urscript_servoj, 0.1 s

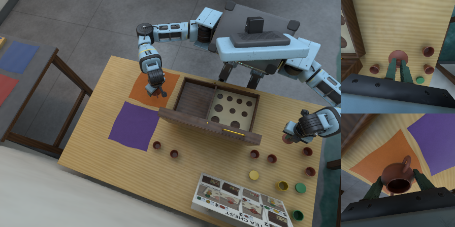R joints 131 63 -88 111 -91 109 -30, 469 -377 112, -5 -25 -97, 97 -23 1, 80. L joints 106 72 -51 121 97 -113 45, 414 372 147, 1 0 -100, 5 100 0, 13. Torso joints 316. Base. Camera 865 98 1222, -26 -27 -93, -49 86 -11
servoj([2.2818, 1.0993, -1.5395, 1.9395, -1.5929, 1.9073, -0.5201]) # right
rq_move(70) # right
servoj([1.8578, 1.2611, -0.8819, 2.1082, 1.6999, -1.9640, 0.7886]) # left
rq_move(226) # left
set_torso([0.316])
set_base([0.000, 0.000, 0.0000])

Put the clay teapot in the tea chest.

servoj([2.3609, 1.0561, -1.6347, 1.9910, -1.5017, 1.8824, -0.2760]) # right
rq_move(77) # right
servoj([1.8411, 1.2591, -0.8674, 2.1091, 1.6954, -1.9660, 0.7882]) # left
rq_move(231) # left
set_torso([0.317])
